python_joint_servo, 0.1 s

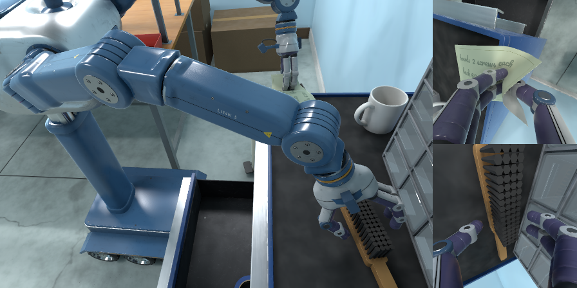R joints 117 20 40 -8 -44 -24, 800 -451 1020, 51 -13 -85, 86 18 48, 66, tips 0 -42 146, 12 41 147, -12 41 147. L joints 123 -12 59 -141 58 92, 690 11 982, 8 -47 -88, -17 86 -48, 0, tips 0 6 146, 12 -3 147, -12 -2 146. Torso joints 703. Camera 612 -705 1510, -16 66 -74, 99 12 -10
right.servo_j([2.049, 0.341, 0.694, -0.137, -0.764, -0.425])
right.gripper.move(0.066)
right.move_thumb(0.000, -0.042, 0.146)
right.move_index(0.012, 0.041, 0.147)
right.move_middle(-0.012, 0.041, 0.147)
left.servo_j([2.152, -0.203, 1.029, -2.454, 1.018, 1.600])
left.gripper.move(0.000)
left.move_thumb(0.000, 0.006, 0.146)
left.move_index(0.012, -0.003, 0.147)
left.move_middle(-0.012, -0.002, 0.146)
torso.move(0.703)

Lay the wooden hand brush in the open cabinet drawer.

right.servo_j([2.001, 0.338, 0.660, -0.115, -0.741, -0.435])
right.move_thumb(0.000, -0.043, 0.146)
left.servo_j([2.151, -0.203, 1.027, -2.454, 1.019, 1.600])
left.move_thumb(0.000, -0.023, 0.127)
left.move_index(0.012, 0.020, 0.133)
left.move_middle(-0.012, 0.019, 0.134)
